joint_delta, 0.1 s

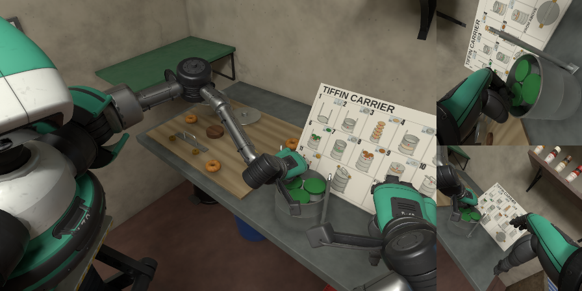R joints 84 7 -37 48 88 -75 -50, 650 37 278, 8 38 -92, 20 90 39, 96, tips 15 -12 123, 21 106 124, 4 106 125, -13 107 122, -28 104 102. L joints 103 48 -110 107 42 -104 90, 522 308 114, -11 47 -88, -78 -59 -21, 0, tips 21 -44 80, 17 -49 125, 6 -43 74, -10 -40 66, -22 -39 60. Torso joints 235. Base. Camera 483 -313 706, -19 78 -60, 98 16 -10

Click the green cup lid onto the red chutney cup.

R499503500509500499505500t500500500i500500500r500500500 L533510505510518500494500t500500500i500500500m500500501r500501500l500500500 B500500500
